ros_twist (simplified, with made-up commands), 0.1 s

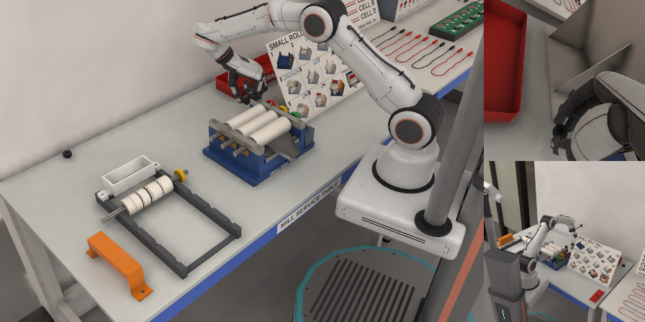R 662 -157 855, 1 0 -100, -69 -72 -1, 17, tips 22 49 175, 34 87 177, 8 87 177, -14 57 87, -30 57 78. Base. Camera -81 1126 1762, 40 -67 -63, -86 -51 0

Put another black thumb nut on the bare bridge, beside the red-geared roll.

twist: {linear: {x: 0.053, y: 0.115, z: 0.180}, angular: {x: 0.01, y: 0.00, z: 0.38}}
gripper: {position: 0.003}
thumb: {thumb_x: 0.000, thumb_y: 0.000, thumb_z: 0.000}
index: {index_x: 0.000, index_y: 0.000, index_z: 0.000}
middle: {middle_x: 0.000, middle_y: 0.000, middle_z: 0.000}
ring: {ring_x: 0.000, ring_y: 0.000, ring_z: 0.000}
little: {little_x: 0.000, little_y: 0.000, little_z: 0.000}
cmd_vel: {linear: {x: 0.000, y: 0.000}, angular: {z: 0.00}}
